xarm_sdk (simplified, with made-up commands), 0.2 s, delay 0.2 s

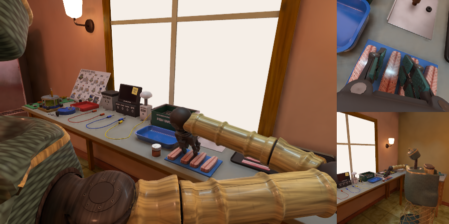R 596 -390 892, 53 -21 -82, -38 -93 -1, 43. Camera -241 -377 1335, 95 11 -31, 13 -99 3
arm.set_servo_cartesian([595.6, -390.3, 892.3, -179.6, -34.6, -22.4])
arm.set_gripper_position(324)

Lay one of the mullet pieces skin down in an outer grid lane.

arm.set_servo_cartesian([583.0, -384.8, 891.5, -179.6, -34.5, -22.4])
